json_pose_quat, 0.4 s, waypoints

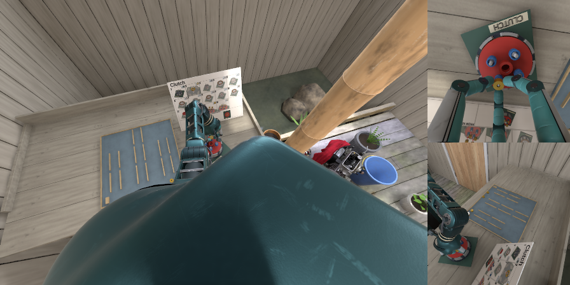R 347 -392 96, 0 0 -100, 85 53 0, 21, tips 0 -19 152, 16 9 152, -16 9 151. Base. Head -53 63. Camera 69 -51 885, 28 -36 -89, -79 -61 0
{"arm": {"position": [0.347, -0.392, 0.096], "rotation": [0.000, -0.483, -0.875, 0.000], "gripper": 0.021, "thumb": [0.000, -0.019, 0.152], "index": [0.016, 0.009, 0.152], "middle": [-0.016, 0.009, 0.151]}, "base": [0.000, 0.000, 0.000], "head": [-0.918, 1.097]}

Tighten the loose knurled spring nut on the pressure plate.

{"arm": {"position": [0.347, -0.391, 0.096], "rotation": [0.000, -0.129, -0.992, 0.001], "gripper": 0.024, "thumb": [0.000, -0.020, 0.152], "index": [0.017, 0.010, 0.152], "middle": [-0.018, 0.010, 0.152]}, "head": [-0.916, 1.097]}
